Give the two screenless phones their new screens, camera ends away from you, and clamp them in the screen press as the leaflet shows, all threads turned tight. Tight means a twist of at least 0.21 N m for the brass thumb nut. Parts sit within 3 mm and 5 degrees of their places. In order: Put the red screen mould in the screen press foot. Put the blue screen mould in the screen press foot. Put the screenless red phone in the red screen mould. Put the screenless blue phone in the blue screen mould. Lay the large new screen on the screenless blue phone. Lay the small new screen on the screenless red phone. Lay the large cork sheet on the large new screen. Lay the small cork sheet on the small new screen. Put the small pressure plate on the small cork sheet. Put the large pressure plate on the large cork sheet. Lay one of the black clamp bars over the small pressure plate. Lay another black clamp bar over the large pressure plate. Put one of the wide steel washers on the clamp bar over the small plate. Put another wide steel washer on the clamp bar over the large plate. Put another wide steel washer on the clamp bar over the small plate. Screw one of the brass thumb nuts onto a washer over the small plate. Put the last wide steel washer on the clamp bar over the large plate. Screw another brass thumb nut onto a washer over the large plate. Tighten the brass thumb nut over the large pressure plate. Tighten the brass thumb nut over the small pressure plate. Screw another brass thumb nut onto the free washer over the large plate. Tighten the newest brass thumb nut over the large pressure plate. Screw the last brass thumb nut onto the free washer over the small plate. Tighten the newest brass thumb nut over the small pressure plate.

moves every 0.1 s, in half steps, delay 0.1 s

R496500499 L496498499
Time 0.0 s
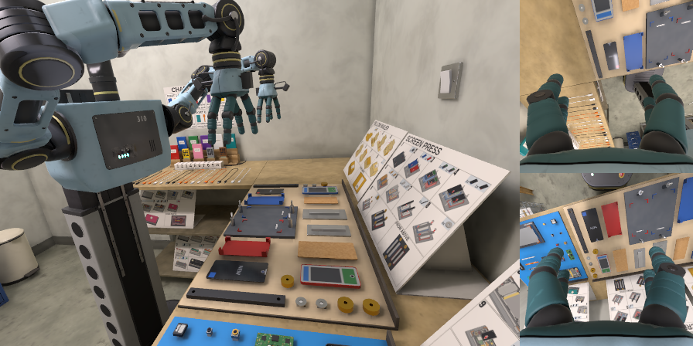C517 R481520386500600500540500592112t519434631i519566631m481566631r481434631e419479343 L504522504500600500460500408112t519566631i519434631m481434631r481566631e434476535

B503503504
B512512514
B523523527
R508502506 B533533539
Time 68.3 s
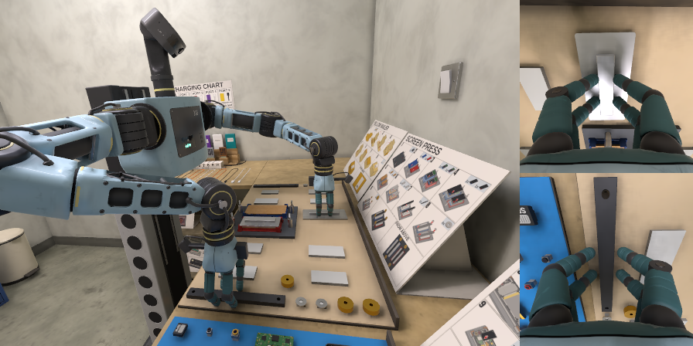C517 R471600353500600500519500598029t519478631i519522631m481522631r481478631e408517321 L543599438500600500481500402017t519516631i519482631m481483631r481517631e504529503

L499468501t500491497
L499456501
L499450501
L497446503
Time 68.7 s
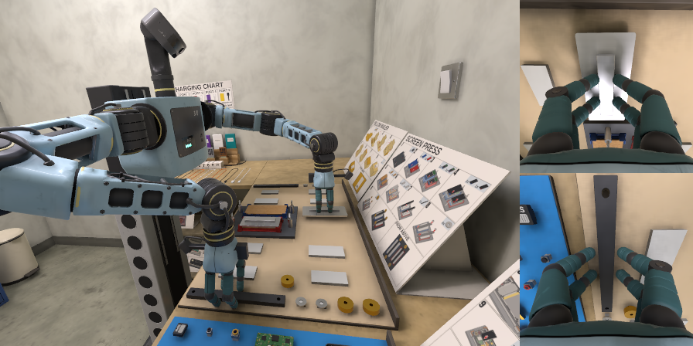C517 R471600353500600500519500598029t519478631i519522631m481522631r481478631e408517321 L543595438500600500481500402017t519516631i519483631m481483631r481517631e504527504

L486446506
L472448508
L449452511
L428458512
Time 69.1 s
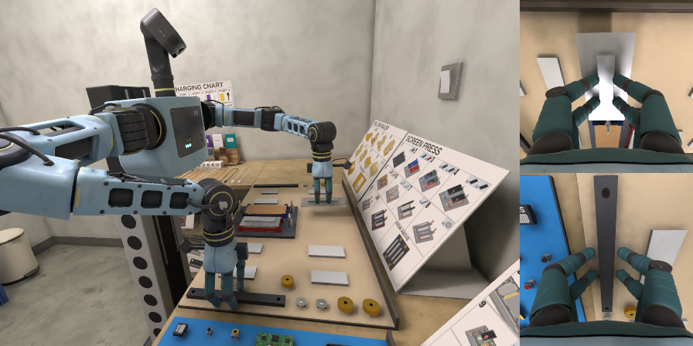C517 R471600353500600500519500598029t519478631i519522631m481522631r481478631e408517321 L542586439501600500481500402017t519516631i519483631m481483631r481517631e505524506

L407466516
L392474519
L383484521e494492548
L380490521e494494540
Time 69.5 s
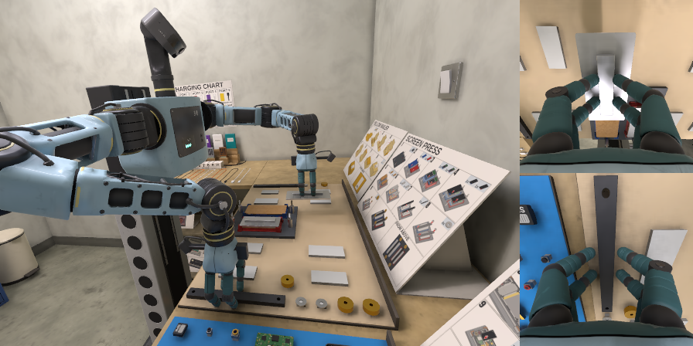C517 R471600353500600500519500598029t519478631i519522631m481522631r481478631e408517321 L525580441501600500481500402017t519516631i519483631m481483631r481517631e505521517

L378500522
L381506522
L392516519
L408524518
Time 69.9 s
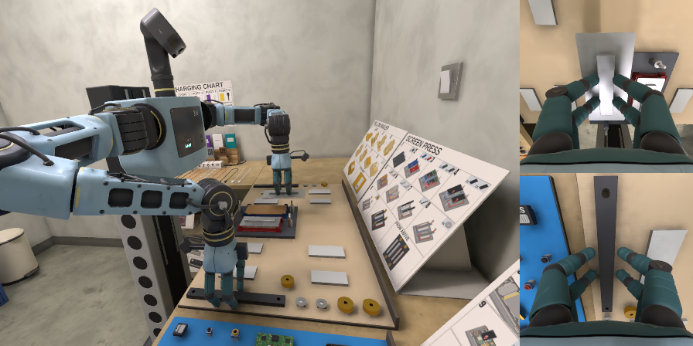C517 R471600353500600500519500598029t519478631i519522631m481522631r481478631e408517321 L505580445501600500481500402017t519516631i519483631m481483631r481517631e504521522

L431534512
L452542511
L472542506
L487540504
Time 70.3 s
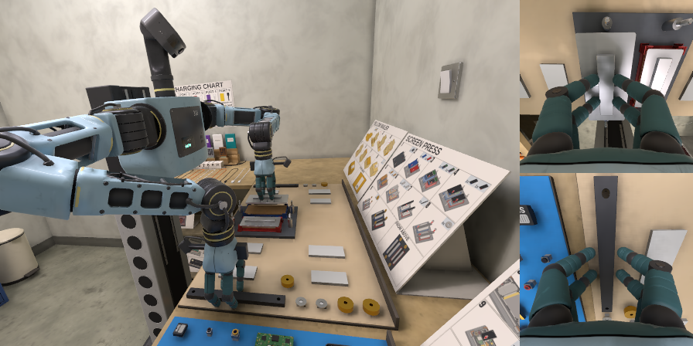C517 R471600353500600500519500598029t519478631i519522631m481522631r481478631e408517321 L494585446501600500481500402017t519516631i519483631m481483631r481517631e503524522

L496526501
hold
hold
hold
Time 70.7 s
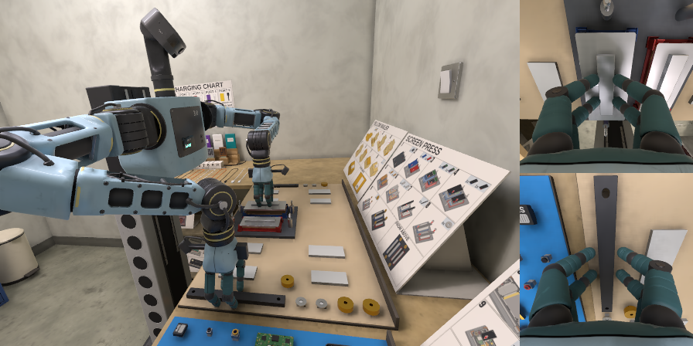C517 R471600353500600500519500598029t519478631i519522631m481522631r481478631e408517321 L493590447500600500481500402017t519516631i519483631m481483631r481517631e503527522

R500500503t500505500i500495500m500495500r500504500 L499500501
L499504501499502499500
R501500501r500504500 L500508503500504500500
Rt500505500i500495500m500495500r500504500 L500510503500504500500
Rt500500501i500495500m500495500r500504500 L500508503
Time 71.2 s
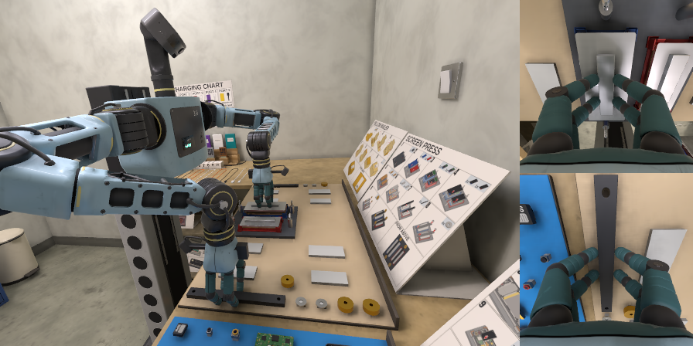C517 R472600353500600500519500598021t519482631i519519631m481519631r481481631e408517321 L493591447500600500480500402017t519516631i519483631m481483631r481517631e503527522

R499500501t500501500i500499500m500499500r500501500 L499508501
Rt500504498i500494498m500494498r500505498
R499500501t500507497i500489496m500490496r500511496
R499490501t500509497i500487495m500487495r500513495 L499500501
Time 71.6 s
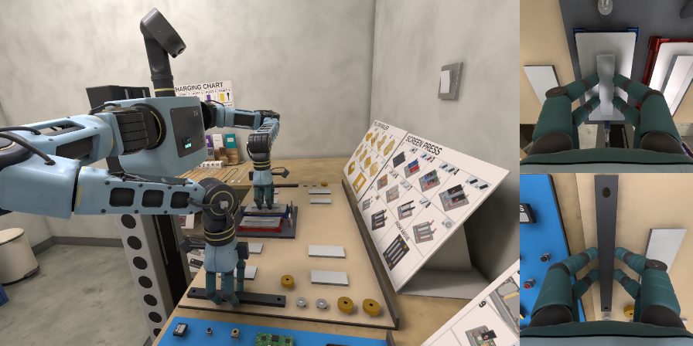C517 R472600353500600500519500598019t519483631i519518631m481517631r481482631e408517321 L493593447500600500479500402017t519516631i519483631m481483631r481517631e502528522

R499480501t500508497i500487495
R499470501
R497466503
R497464503
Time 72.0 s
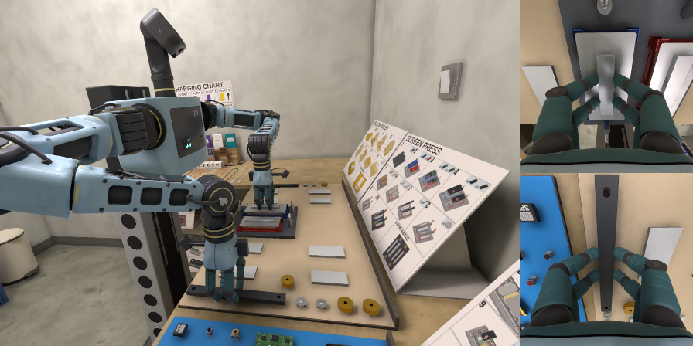C517 R472598353500600500519500598017t519484631i519517631m481517631r481483631e407517321 L493593447500600500479500402017t519516631i519483631m481483631r481517631e502528522

R499468501
R499478501
hold
hold
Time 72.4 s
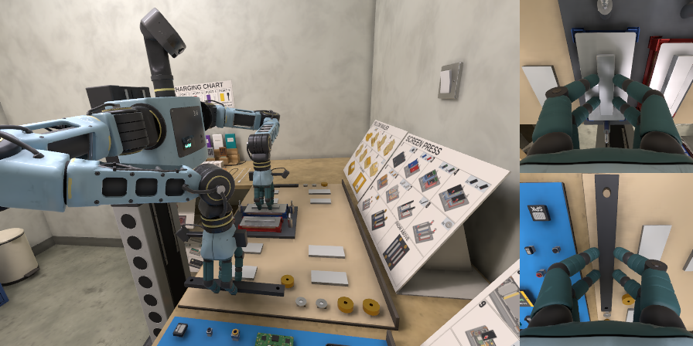C517 R472592353500600500519500598017t519484631i519517631m481517631r481483631e405516322 L493593447500600500479500402017t519516631i519483631m481483631r481517631e502528522

hold
R501496516 Lt500494498i500511496m500510497r500491497
R504492530 L497496503t500498499i500504499m500503499r500497499
R510488552 L497488503t500501500i500499500m500499500r500501500
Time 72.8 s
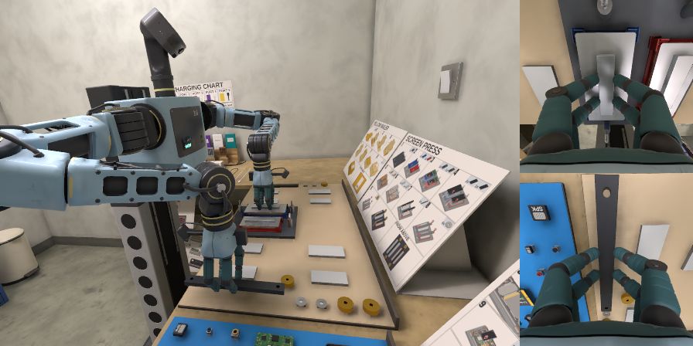C517 R472592355500600500519500598017t519484631i519517631m481517631r481483631e407516321 L493593447500600500479500402018t519516631i519483631m481483631r481517631e502528522

R512484572 L499480504t500503500i500497500m500497500r500503500
R516482593e583490496 L501474513t500505500i500495500m500495500r500505500
R519482608 L506474528t500505500r500504500
R522480616 L511478551i500497500
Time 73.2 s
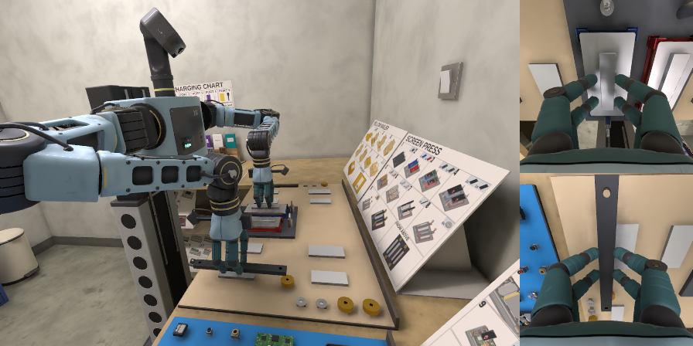C517 R474590367500600500519500598017t519484631i519517631m481517631r481483631e414516321 L493590448500600500480500402025t519520631i519479631m481480631r481520631e502527523

R522480619 L515484572r500501500
R521480620 L518492592r500501500
R521480620 L519496608
R521482620503498500500 L522502616
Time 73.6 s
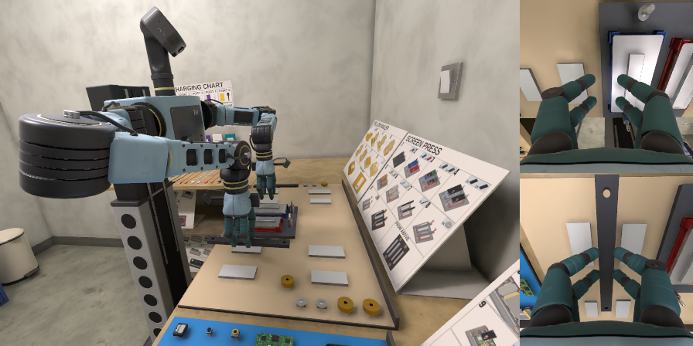C517 R478587387500600499519501598017t519484631i519517631m481517631r481483631e436514324 L496587460500600500479500402029t519522631i519477631m481478631r481522631e499524534

R522482619 L523506618500498500500
R522484619 L523508618
R521486615 L523510618
R518490603 L523512618
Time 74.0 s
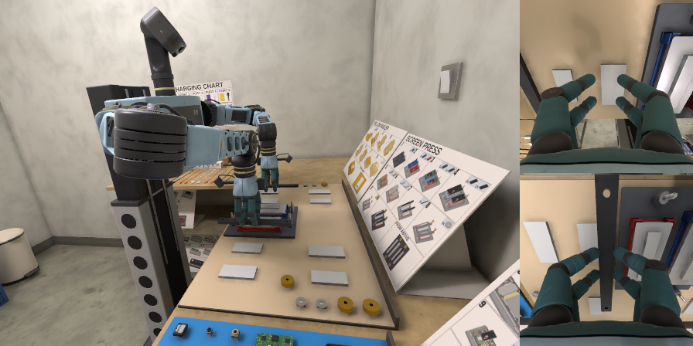C517 R483584410499600500518500598017t519484630i519517631m481517631r481483631e461515338 L501589483500600499480499402029t519522631i519477631m481478631r481522631e483521556

R515494589 L525512616
R512496567 L525512616
R508500545 L523512612503498500500
R503500523e520460528 L519512602e452492522
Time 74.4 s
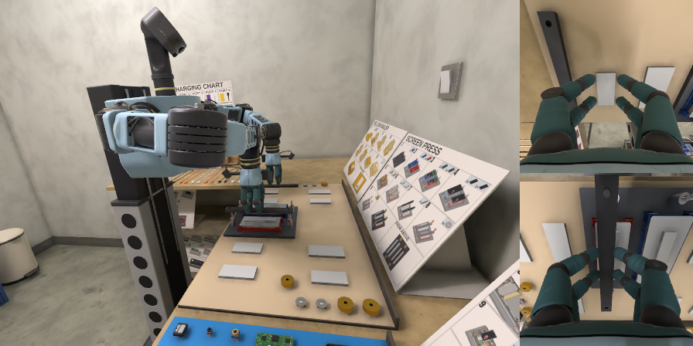C517 R485583422499600500518500598017t519484630i519517631m481517631r481483631e470516347 L505591501500600499480499402029t519522631i519477631m481478631r481522631e471519565

L515510586
L512508564
L507506544
L503504523
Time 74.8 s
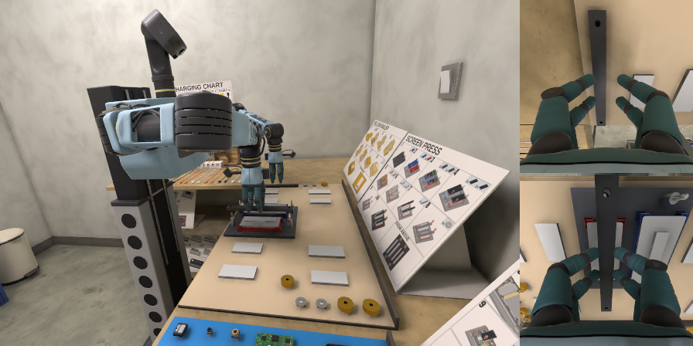C517 R485583424500600500518500598017t519484630i519517631m481517631r481483631e472511351 L508593515500600499481499402029t519522631i519477631m481478631r481522631e460517570

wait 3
L499498499
hold
R497498497 L500498497
R497498494 L499498496
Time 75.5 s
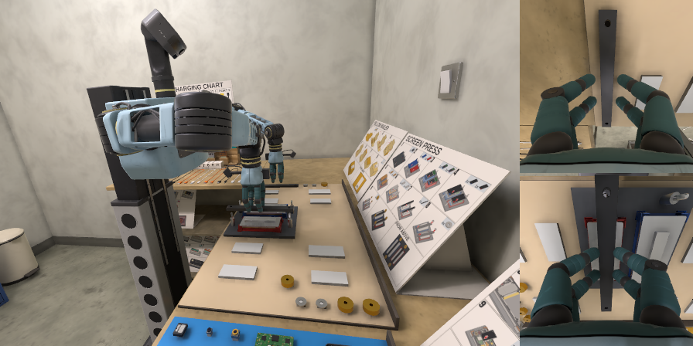C517 R486583424500600500518500598017t519484631i519517631m481517631r481483631e472511351 L508593517500600500481500402029t519522631i519477631m481478631r481522631e458517571

hold
hold
hold
hold
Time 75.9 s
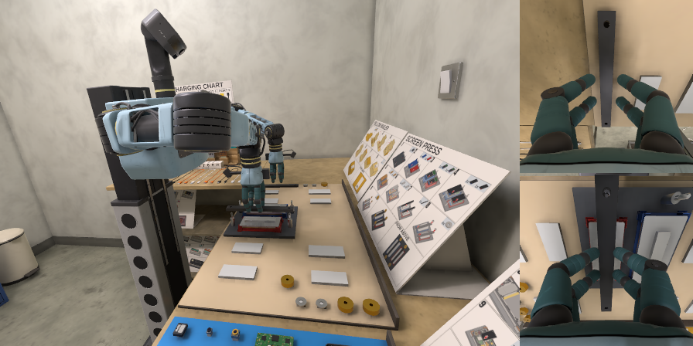C517 R485583424500600500518500598017t519484630i519517631m481517631r481483631e472511350 L508593517500600500481500402029t519522631i519477631m481478631r481522631e459517571

R499504499499498499500 L499506499
R499506499 L499514499
R499510499 L500522497
R499510499 L499526499
R499512499 L499526499
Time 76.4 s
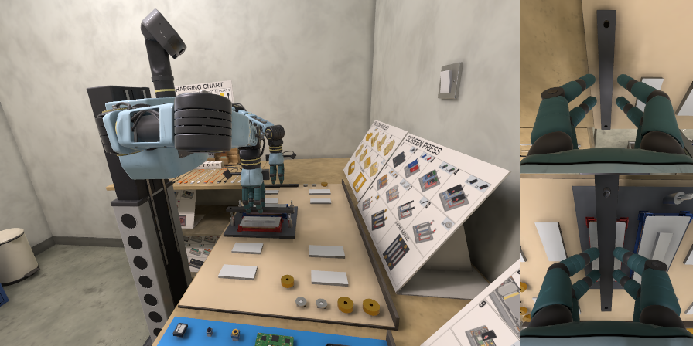C517 R486585424500600500517500599017t519484630i519517631m481517631r481483631e472512351 L509596517500600500481500402029t519522631i519477631m481478631r481522631e460517570

R497510497 L499522499
L499514499
L499508499
hold
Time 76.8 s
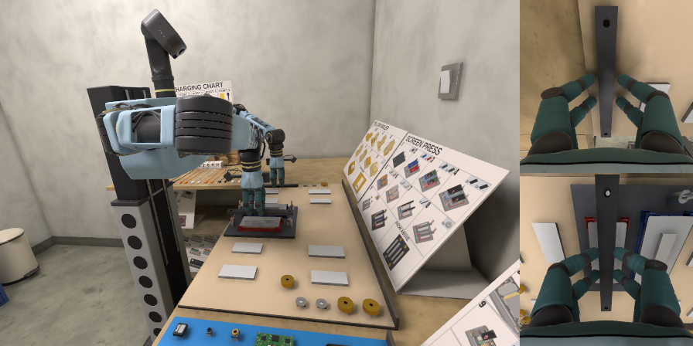C517 R486586423500600500517500599017t519484630i519517631m481517631r481483631e472512351 L509600517500600500481500402029t519522631i519477631m481478631r481522631e461518570

hold
hold
R499504499 L497498500t500495500i500506500m500505500r500495500
R499510499 L494500500
R497516500 Lt500495500i500506500m500505500
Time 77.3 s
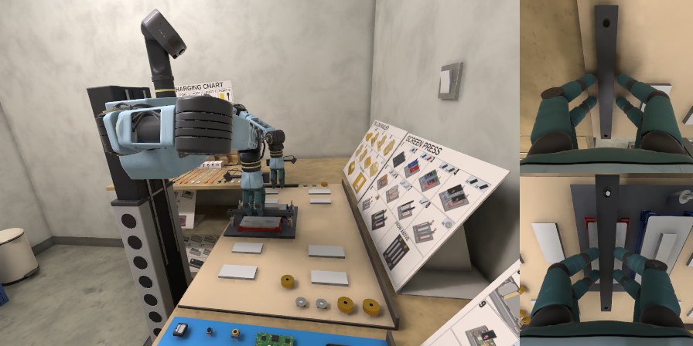C517 R486587423500600500517500599017t519484630i519517631m481517631r481483631e472513351 L509600517500600500481500402024t519520631i519480631m481479631r481521631e461518570

R497518500 Lt500495500i500506500m500505500r500495500
R497516500 Lt500500499i500501500m500506500r500495500
R499512499 Lt500498499i500504499m500503499r500498499
R499508499 Lt500495498i500509496m500508497r500493497
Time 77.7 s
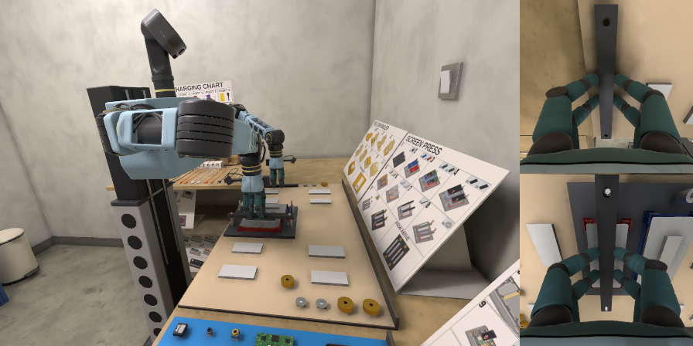C517 R486590424500600500517500599017t519484630i519517631m481517631r481483631e472514351 L509600517500600500481500402020t519518631i519482632m481482632r481518632e461518570

L499498499t500491497i500514495m500512495r500488495
L499490499t500491497i500514495m500513495r500487495
Rt500506498m500487495 L499480499
L499470499
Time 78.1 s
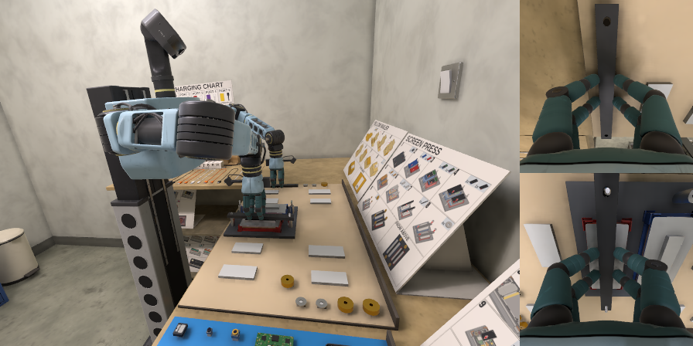C517 R486590424500600500517500599017t519484630i519517631m481516631r481483631e472515351 L508600517500600500481500402017t519517631i519483631m481484631r481517631e461518570

L499464499
L497464500
L499468499
L499478499
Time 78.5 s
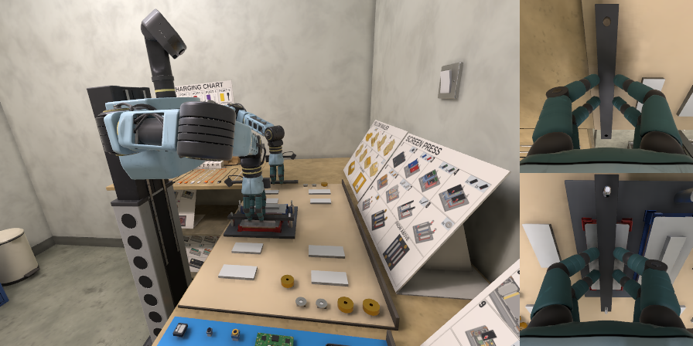C517 R486591424500600500517500599017t519483630i519517631m481516631r481483631e472515351 L509595517500600500481500402017t519517631i519483631m481484631r481517631e459517571

hold
hold
hold
Rm500488495
Rt500499501i500496499m500496499r500503499
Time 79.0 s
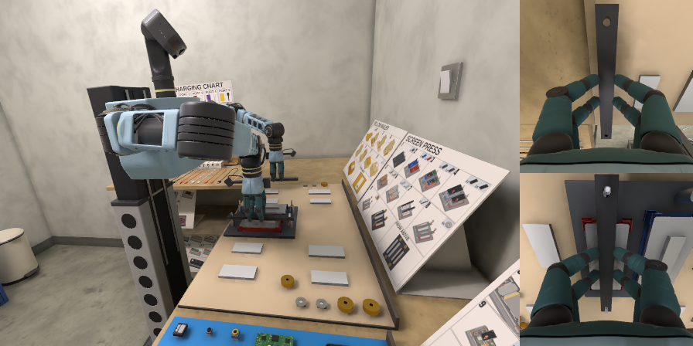C517 R486591424500600500517500599017t519483630i519517631m481516631r481483631e472515351 L509592517500600500481500402017t519517631i519483631m481484631r481517631e458517571

Rt500485504i500515504m500516504r500487503
Rt500463504i500532504m500532504r500466504
Rt500457500i500545500m500545500r500461502
Rt500468497i500537497m500537497r500466498
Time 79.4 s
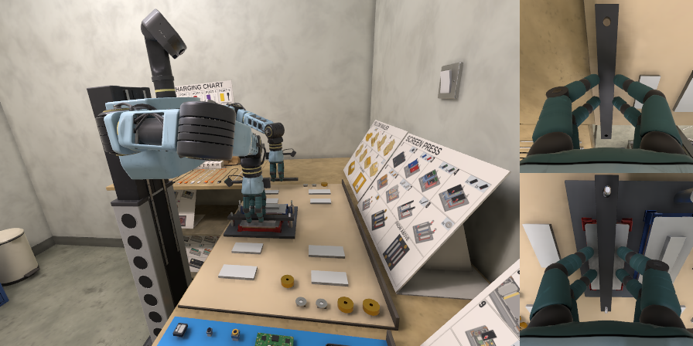C517 R486591424500600500517500599059t519460636i519535635m481535635r481465635e472515351 L509592517500600500481500402017t519517631i519483631m481484631r481517631e458517571

Rt500482496i500524496m500524496r500477496
Rr500486497
hold
R497498497t500505499i500495499m500495499r500504499 L497498497
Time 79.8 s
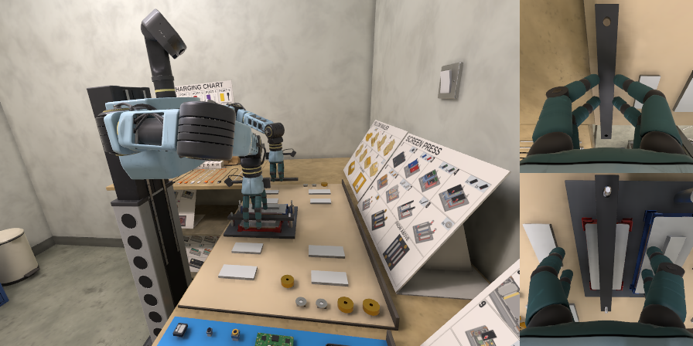C517 R486591424500600500517500599112t519435632i519564632m481564632r481438632e472515351 L509592517500600500481500402017t519517631i519483631m481484631r481517631e458517571

R501492487t500512500i500489500m500489500r500511500 L494494486
R506484472500500497500i500489500m500489500 L492492472
R514476449500502494500t500511500i500489500m500489500r500510500 L489488449
R523474429499502493500t500511499i500490499m500489499r500510499 L485486428
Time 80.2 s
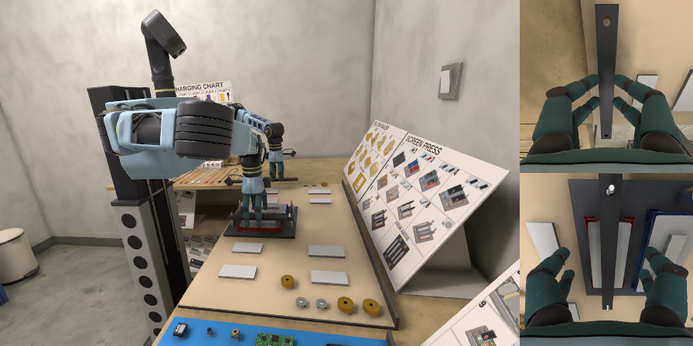C517 R486589421501600500517500599094t519445632i519555632m481555632r481445632e470513348 L508592514500600500481500402017t519517631i519483631m481484631r481517631e461517570

R529476410499500493500t500511497i500490499m500489498r500510499 L482482405
R533482397497500492500t500511490i500489493m500489492r500510494e432482432 L479482391
R536490388497500489500t500517483i500487487m500485485r500512487e425486436 L478480384e587514448
R537496384497502489500t500514484i500484482m500485483r500516482e424490440 L477480382e589514440
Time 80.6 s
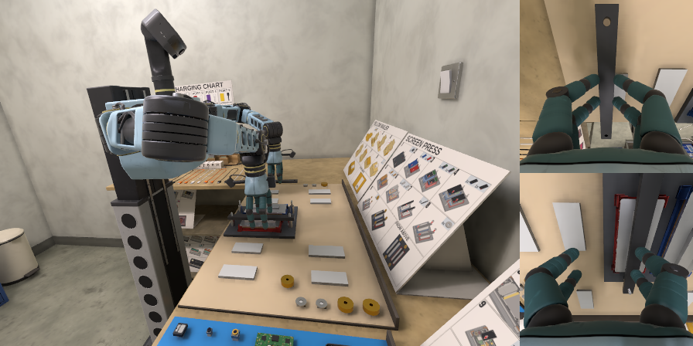C517 R491586408505600500517500598071t519458628i519545630m481543629r481455630e462511339 L506590501500600500481500402017t519517631i519483631m481484631r481517631e470518566

R537502384497500489500t500511488i500487485m500488486r500514485 L477480382e589514428
R536506386497500489500t500508493i500490489m500491490r500511489 L477480382
R537510387496500487500t500508496i500491493m500492494r500509493 L478480381
R537514387496502487500t500503498i500492496m500491497r500508496 L477482382
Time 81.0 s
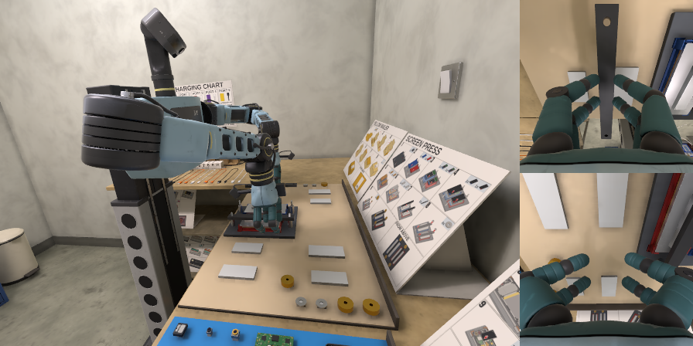C517 R499586386512599499517499598036t519475610i519527612m481527611r481473612e445511328 L502586478500600501481501402017t519517631i519483631m481484631r481517631e489520550

R539516386497502489500t500504499i500497498m500497498r500504498 L477484382
R537516387497502489500t500503500i500496499m500496499r500504499 L477488385
R537516387497500489500t500502500i500498499m500498499r500502499 L479490397
R536516388496500487500t500503498i500495497m500495497r500505497 L483492412
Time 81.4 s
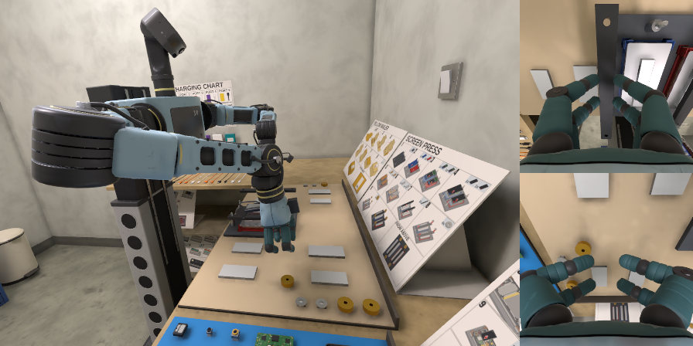C517 R505589369518598498518499598026t519480609i519522609m481521609r481478609e438512324 L499584460500600501481501402017t519517631i519483631m481484631r481517631e498522536

R533516400496500490500t500501499i500499499m500499499r500502499 L488496436
R529514415496502490500t500502499i500497499m500497499r500503499 L490500456
R522510439t500499502i500500502m500501502r500499502 L493500479
R513508459t500499501r500499501e499498499
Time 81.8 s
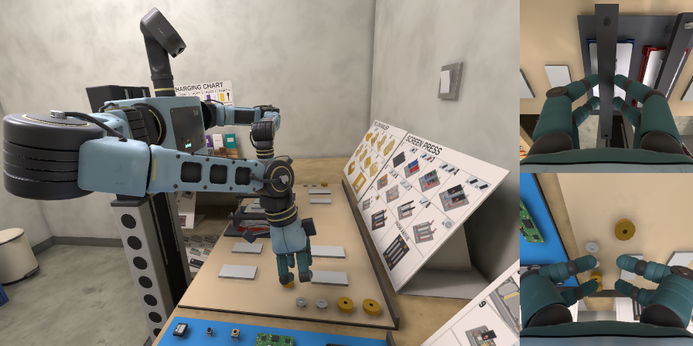C517 R511592350523597496518499598021t519482608i519519607m481518608r481482608e432514323 L496583447500600501481501402017t519517631i519483631m481484631r481517631e503523523

R506504480497500497500r500499501e503496500
R501502493
hold
R499498501
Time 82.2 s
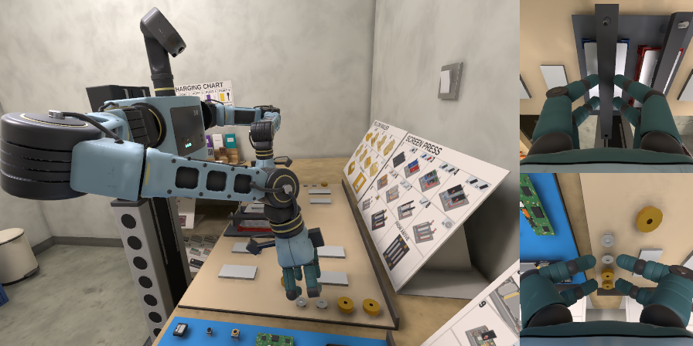C517 R513593345525597495518500598022t519481609i519519609m481519609r481481609e431514323 L496583446500600500481500402017t519517631i519483631m481484631r481517631e503523522

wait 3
R499498504 L499500504
R499496507 L500500506
hold
hold
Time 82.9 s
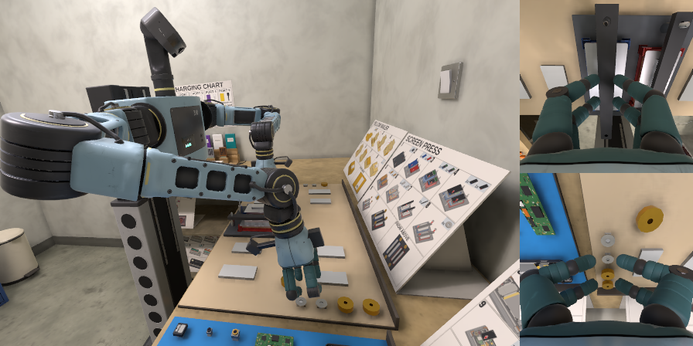C517 R513593345525597495519500598022t519481609i519519609m481519609r481481609e432514323 L496584446500600500481500402017t519517631i519483631m481484631r481517631e503523522

R500498503
hold
hold
R499506501 L497502503
R499514501501500499500 L497506503
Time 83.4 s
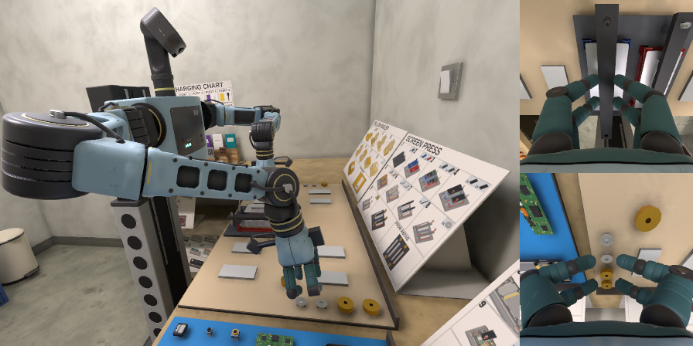C517 R514593345525597495519500598022t519481609i519519609m481519609r481481609e432514323 L496584446500600500481500402017t519517631i519483631m481484631r481517631e503523522

R500522503 L497510503
R500526503 L499510501
R500528503 L499510501
R499528501 L499510501
